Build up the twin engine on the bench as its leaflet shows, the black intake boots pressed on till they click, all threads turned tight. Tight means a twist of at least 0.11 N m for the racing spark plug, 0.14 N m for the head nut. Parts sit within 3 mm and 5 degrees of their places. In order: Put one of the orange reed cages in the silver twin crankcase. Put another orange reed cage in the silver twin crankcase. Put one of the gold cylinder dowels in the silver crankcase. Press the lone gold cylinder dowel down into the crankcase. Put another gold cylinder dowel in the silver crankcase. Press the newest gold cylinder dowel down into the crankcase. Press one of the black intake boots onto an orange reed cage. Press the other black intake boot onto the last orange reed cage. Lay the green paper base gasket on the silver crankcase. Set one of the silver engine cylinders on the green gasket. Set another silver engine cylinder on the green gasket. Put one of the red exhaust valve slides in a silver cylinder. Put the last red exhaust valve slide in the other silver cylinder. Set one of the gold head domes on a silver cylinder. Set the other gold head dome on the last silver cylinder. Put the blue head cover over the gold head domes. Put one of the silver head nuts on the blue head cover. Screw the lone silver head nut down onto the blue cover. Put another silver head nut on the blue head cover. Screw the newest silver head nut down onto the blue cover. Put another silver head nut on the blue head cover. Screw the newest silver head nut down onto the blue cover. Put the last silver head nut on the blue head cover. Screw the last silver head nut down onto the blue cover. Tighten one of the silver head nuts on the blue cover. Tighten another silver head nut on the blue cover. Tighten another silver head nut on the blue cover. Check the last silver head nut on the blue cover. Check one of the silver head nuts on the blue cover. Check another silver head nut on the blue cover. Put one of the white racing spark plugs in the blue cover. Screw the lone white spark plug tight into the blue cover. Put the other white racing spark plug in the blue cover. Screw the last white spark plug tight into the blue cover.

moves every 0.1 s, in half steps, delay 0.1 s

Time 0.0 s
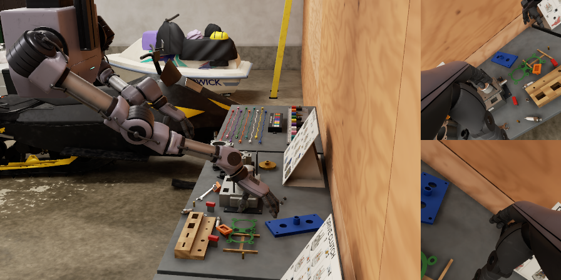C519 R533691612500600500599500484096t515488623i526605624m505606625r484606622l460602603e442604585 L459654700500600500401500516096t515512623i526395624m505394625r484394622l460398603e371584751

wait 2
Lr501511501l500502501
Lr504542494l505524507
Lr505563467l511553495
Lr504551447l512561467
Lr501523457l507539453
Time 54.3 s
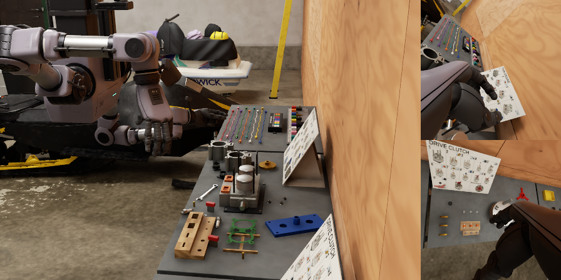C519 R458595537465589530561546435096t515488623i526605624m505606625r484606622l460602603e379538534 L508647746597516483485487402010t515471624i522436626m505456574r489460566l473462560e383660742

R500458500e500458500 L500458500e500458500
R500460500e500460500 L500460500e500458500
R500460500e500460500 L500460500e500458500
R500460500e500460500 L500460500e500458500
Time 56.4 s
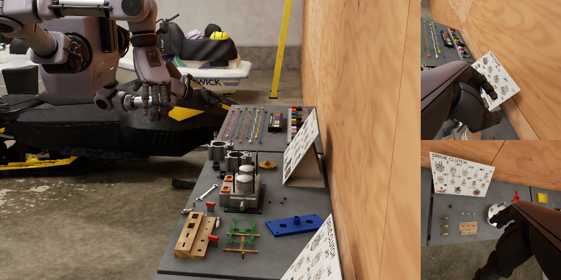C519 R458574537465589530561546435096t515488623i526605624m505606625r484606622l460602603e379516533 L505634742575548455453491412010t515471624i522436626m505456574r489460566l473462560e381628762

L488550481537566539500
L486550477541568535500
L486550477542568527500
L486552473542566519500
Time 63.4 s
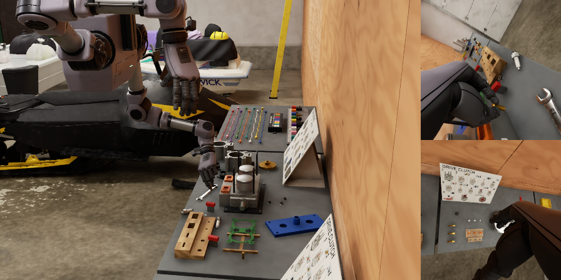C519 R475574548464589529561546436096t515488623i526605624m505606625r484606622l460602603e396516542 L496713721532591473533516593000t515463624i521445626m505456566r488459559l473461554e419639756

L579452516500508500500
L567478515500506502500
L563494513500504500500
L567502515500504498500t502496499i499506497m500500501r500500501
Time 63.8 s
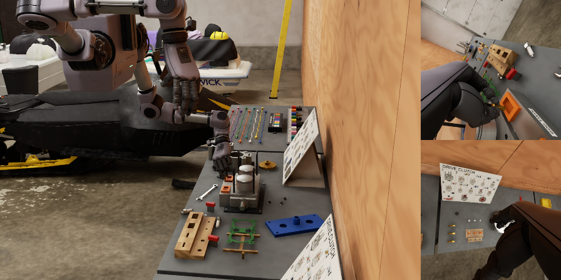C519 R475574548464589529561546436096t515488623i526605624m505606625r484606622l460602603e396516542 L510706724530591471538516591000t515463624i521445626m505456566r488459559l473461554e431637757

L553518512500504500500
L537528507500504500500
L516522503t502493498i499507498
Lm500500499r500500499
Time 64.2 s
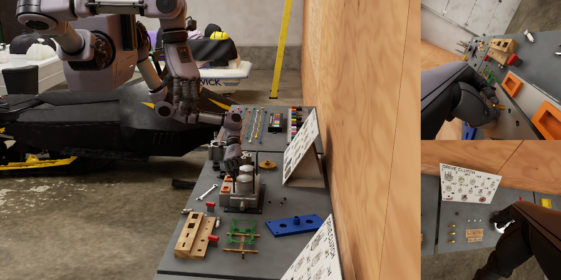C519 R475574548464589529561546436096t515488623i526605624m505606625r484606622l460602603e396516542 L520710726530591470540517590000t515464624i521446625m505456567r488459560l473461554e446635753

Lt502492498m500499498r500499498l500499499
L500500500i499508497
Ll500499499
Lt502495499i500506498
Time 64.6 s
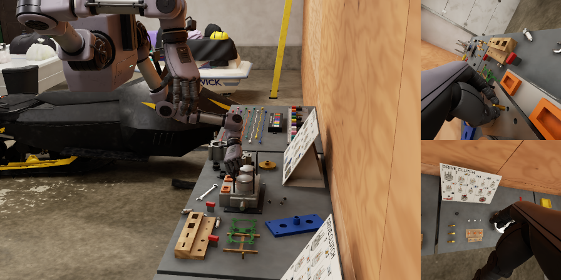C519 R475574548464589529561546436096t515488623i526605624m505606625r484606622l460602603e396516542 L520711726530591470540516590000t515463624i521446626m505455565r488458558l472461553e447635752

hold
L498504504500500502500m500501501r500501501l500501501
L498506506498500506500
L500506504
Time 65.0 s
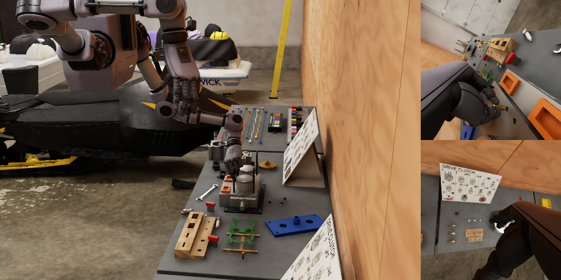C519 R475574548464589529561546436096t515488623i526605624m505606625r484606622l460602603e396516542 L520711727529591470540517590000t515464625i521446626m505456565r488458558l473461553e448635752

L502506500
L502506496
L504504494
L502504496
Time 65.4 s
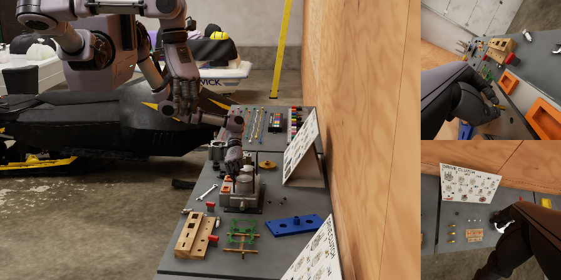C519 R475574548464589529561546436096t515488623i526605624m505606625r484606622l460602603e396516542 L520712726527591470540518590000t515464625i521446626m505456566r488459559l473461553e450634751

hold
L500504500
L498504502
L498504502t501494498m500500501r500500501
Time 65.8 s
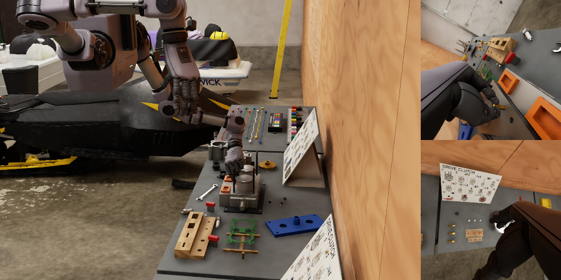C519 R475574548464589529561546436096t515488623i526605624m505606625r484606622l460602603e396516542 L521713726527591470540518590000t515464625i521446626m505456566r488459559l473461553e451634751

Lt501493498i499507497
Lt501492497i499508496m500499499r500499499l500499499
Lt502491497i499510496m500499498r500499498
L500502500t502490497i499511496m500500497r500499497l500499498
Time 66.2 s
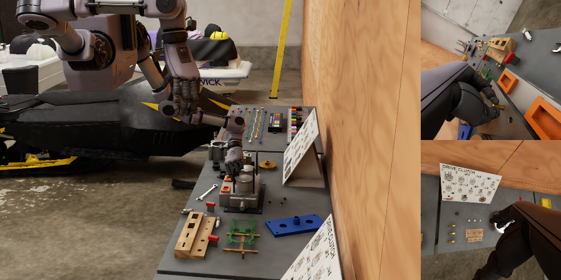C519 R475574548464589529561546436096t515488623i526605624m505606625r484606622l460602603e396516542 L520713726528591470540518590000t515463624i521446625m505455565r488458558l472460553e451634751

Lt503489497i499512496m500500498
Lt503487496i499514494
L500504498t503483494i498518492
Lt503483493i498518491
L498506498m500500499
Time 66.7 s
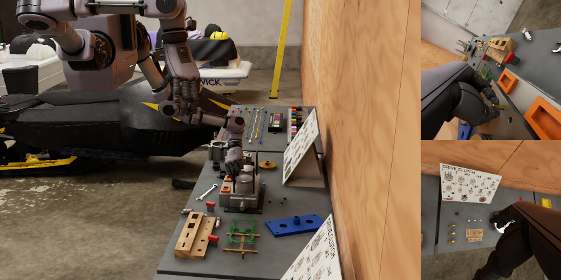C519 R475574548464589529561546436096t515488623i526605624m505606625r484606622l460602603e396516542 L520713726527591470540518590000t514462624i521446626m505455564r488457556l472460551e451634751

L498508498
Lt505483494
hold
hold
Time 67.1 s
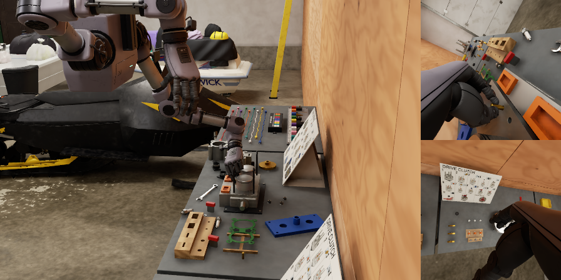C519 R475574548464589529561546436096t515488623i526605624m505606625r484606622l460602603e396516542 L520714726527591470540518590000t513462623i521447625m505455563r488457556l472460551e451634750

hold
L498508500
L498510500
L498512498
